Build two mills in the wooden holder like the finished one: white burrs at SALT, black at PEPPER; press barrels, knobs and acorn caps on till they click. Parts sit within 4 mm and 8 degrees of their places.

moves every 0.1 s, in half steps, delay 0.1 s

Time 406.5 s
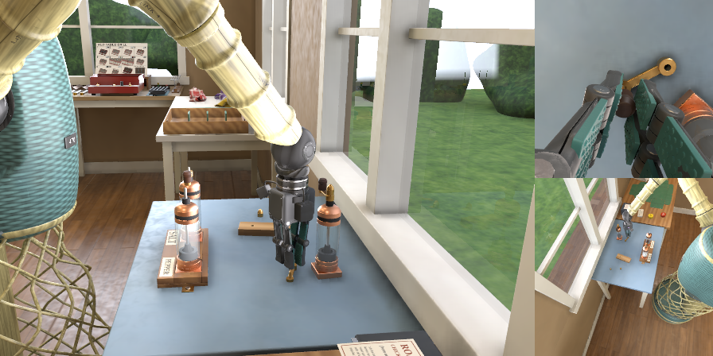C517 R513613481500600501582499557015e446473426

R502512502
R502524502
R500528500
R500524500
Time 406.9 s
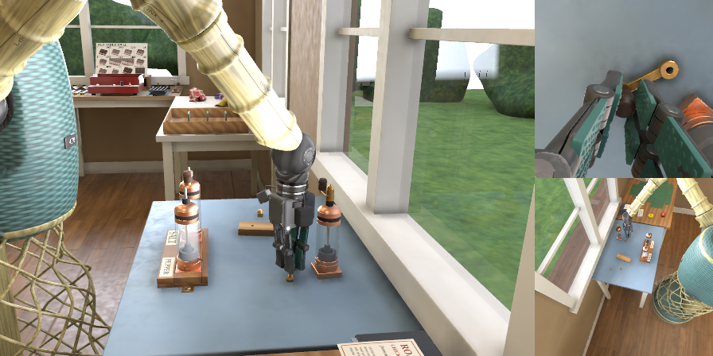C517 R514617481500600501582500557015e448475427

R498520502e510512502
R500516502e508510501
R500514500e506508501
R500516500e506510501
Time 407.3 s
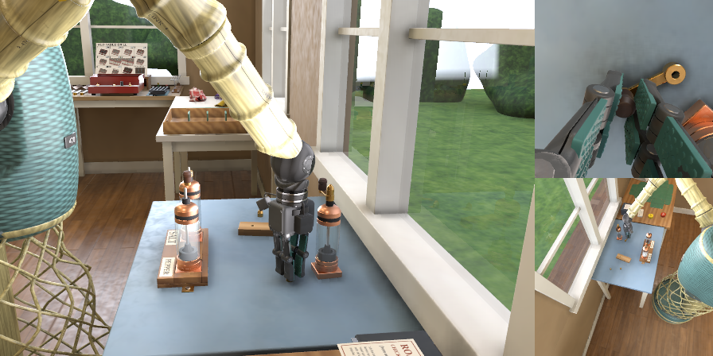C517 R514620482500600500582499557015e450477428

R500518500e506508503
R500518500500500500500e506508503
hold
hold
R500502500
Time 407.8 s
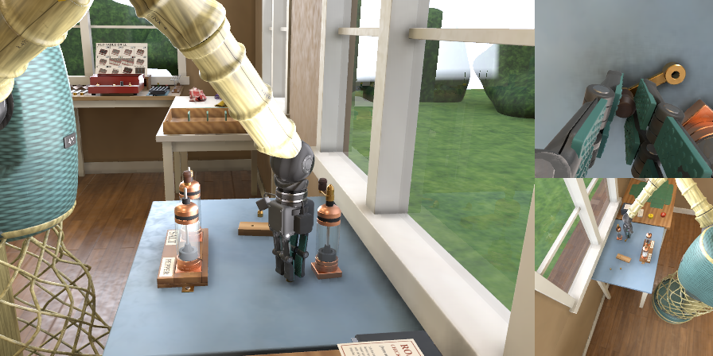C517 R514620482501600500582499557014e450477428

R500486500
R500472500
R498466502e486484490
R498478502
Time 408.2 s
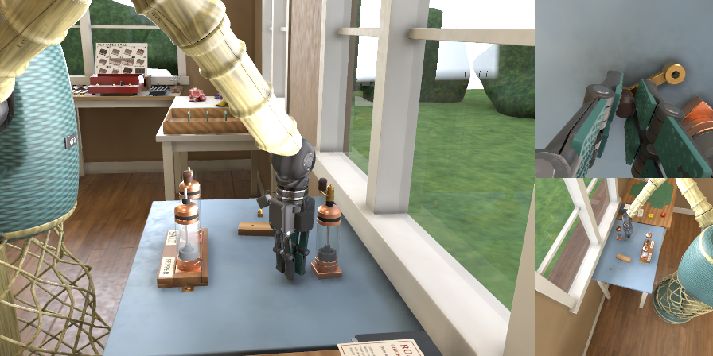C517 R514617481501600500582499557014e447474427

hold
hold
hold
hold
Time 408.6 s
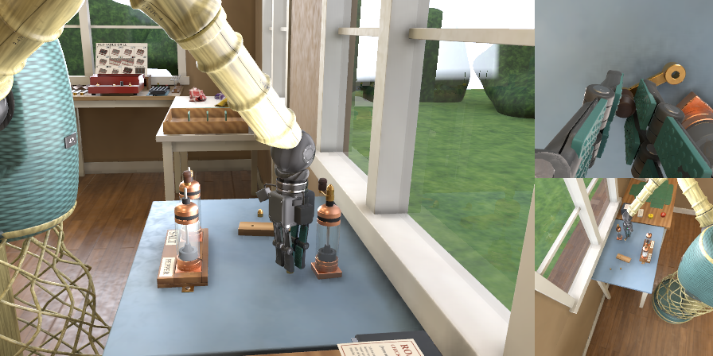C517 R514615481500600500582500557014e447474426

hold
R500496500
R498482500
R492464501500498500500
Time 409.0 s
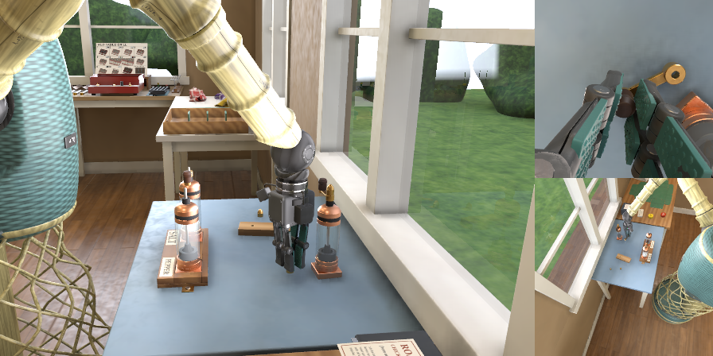C517 R514614481500600500582500557014e446473426

R476444498500496500500e465468480
R460432495500492500500e450460471
R451422492500490500500e439454466
R442420493500490500500e433452465
